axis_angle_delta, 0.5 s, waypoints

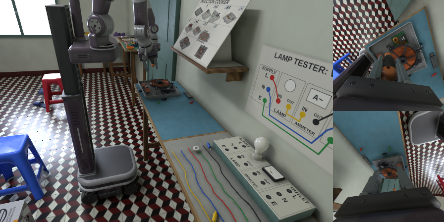R 311 -226 269, 30 33 -90, -95 18 -25, 48. L 419 152 208, 0 1 -100, 76 -66 -1, 33. Base. Camera 40 -1300 603, 29 82 -49, 95 -31 5

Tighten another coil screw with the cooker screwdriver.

right position: 0.1 0.0 0.0; rotation: -0.33 0.20 -0.92 0.1
left position: 0.0 0.1 0.6; rotation: -0.01 -0.01 1.00 6.1; gripper: 2.3
base: 0.0 0.0 0.0
